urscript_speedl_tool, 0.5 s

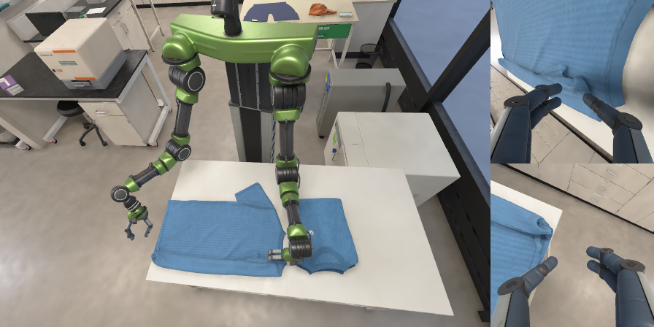R -611 1057 315, -11 73 -68, -92 -33 -21, 43, tips 0 -31 146, 12 29 147, -12 30 147. L 52 1085 205, -62 78 6, 78 63 -7, 31, tips 0 24 145, 12 -23 146, -12 -23 146. Base. Camera 1960, -6 83 56, 100 8 0

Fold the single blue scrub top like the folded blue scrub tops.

speedl(in_tool([-0.044, -0.027, -0.060, 0.03, -0.38, 0.61]), a=5) # right
rq_move(167) # right
set_thumb([0.000, 0.000, 0.000]) # right
set_index([0.000, 0.000, 0.000]) # right
set_middle([0.000, 0.000, 0.000]) # right
speedl(in_tool([0.008, -0.023, 0.013, -0.22, 0.00, 0.00]), a=5) # left
rq_move(193) # left
set_thumb([0.000, 0.000, 0.000]) # left
set_index([0.000, 0.000, 0.000]) # left
set_middle([0.000, 0.000, 0.000]) # left
set_base([0.000, 0.000, 0.000])
